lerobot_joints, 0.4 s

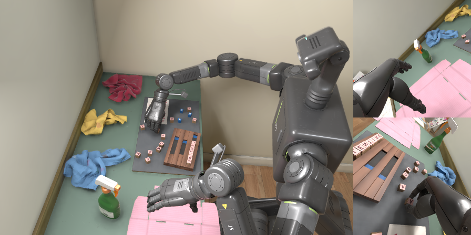R joints 73 36 -78 72 105 -61 -59, 548 -135 30, 0 0 -100, 11 99 0, 5, tips 15 31 124, 16 60 125, 7 44 73, -10 40 65, -21 39 58. L joints 35 68 6 132 73 -103 37, 377 349 275, 0 0 -100, -100 0 0, 96, tips 15 12 123, 21 -106 124, 4 -106 125, -13 -107 122, -28 -104 102. Torso joints 240. Base. Camera 337 762 1014, 10 -71 -70, -97 -22 8
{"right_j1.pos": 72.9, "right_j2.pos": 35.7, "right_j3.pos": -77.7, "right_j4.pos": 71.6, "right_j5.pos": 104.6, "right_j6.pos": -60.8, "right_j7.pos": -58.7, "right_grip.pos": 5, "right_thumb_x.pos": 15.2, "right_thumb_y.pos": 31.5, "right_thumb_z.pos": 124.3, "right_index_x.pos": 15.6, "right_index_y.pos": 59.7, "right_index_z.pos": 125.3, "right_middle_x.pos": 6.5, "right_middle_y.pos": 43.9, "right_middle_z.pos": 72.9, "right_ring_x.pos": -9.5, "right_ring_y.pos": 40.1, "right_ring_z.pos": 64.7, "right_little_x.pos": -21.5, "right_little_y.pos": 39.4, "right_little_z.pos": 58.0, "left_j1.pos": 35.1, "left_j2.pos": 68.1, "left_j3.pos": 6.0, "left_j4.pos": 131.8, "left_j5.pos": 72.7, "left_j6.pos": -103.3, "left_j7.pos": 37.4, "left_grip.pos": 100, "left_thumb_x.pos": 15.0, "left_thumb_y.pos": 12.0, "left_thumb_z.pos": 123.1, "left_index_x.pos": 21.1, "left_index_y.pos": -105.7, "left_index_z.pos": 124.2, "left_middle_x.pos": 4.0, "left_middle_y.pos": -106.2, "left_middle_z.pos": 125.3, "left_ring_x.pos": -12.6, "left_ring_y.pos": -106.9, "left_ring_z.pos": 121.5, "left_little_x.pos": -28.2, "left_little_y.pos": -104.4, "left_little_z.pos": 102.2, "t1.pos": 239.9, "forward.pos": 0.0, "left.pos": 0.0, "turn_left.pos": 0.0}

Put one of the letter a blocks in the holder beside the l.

{"right_j1.pos": 76.7, "right_j2.pos": 36.9, "right_j3.pos": -78.5, "right_j4.pos": 74.1, "right_j5.pos": 106.6, "right_j6.pos": -63.5, "right_j7.pos": -57.3, "right_grip.pos": 0, "right_thumb_x.pos": 16.2, "right_thumb_y.pos": 45.5, "right_thumb_z.pos": 120.3, "right_index_x.pos": 18.0, "right_index_y.pos": 46.7, "right_index_z.pos": 121.4, "right_middle_x.pos": 6.5, "right_middle_y.pos": 43.8, "right_middle_z.pos": 68.7, "right_ring_x.pos": -9.5, "right_ring_y.pos": 40.0, "right_ring_z.pos": 60.5, "right_little_x.pos": -20.8, "right_little_y.pos": 39.4, "right_little_z.pos": 54.4, "left_j1.pos": 35.0, "left_j2.pos": 68.1, "left_j3.pos": 6.2, "left_j4.pos": 131.9, "left_j5.pos": 72.6, "left_j6.pos": -103.3, "left_j7.pos": 37.3, "left_grip.pos": 100, "left_thumb_x.pos": 15.0, "left_thumb_y.pos": 12.0, "left_thumb_z.pos": 123.1, "left_index_x.pos": 21.1, "left_index_y.pos": -105.7, "left_index_z.pos": 124.2, "left_middle_x.pos": 4.0, "left_middle_y.pos": -106.2, "left_middle_z.pos": 125.3, "left_ring_x.pos": -12.6, "left_ring_y.pos": -106.9, "left_ring_z.pos": 121.5, "left_little_x.pos": -28.2, "left_little_y.pos": -104.4, "left_little_z.pos": 102.2, "t1.pos": 240.2, "forward.pos": -0.1, "left.pos": -0.3, "turn_left.pos": 0.0}
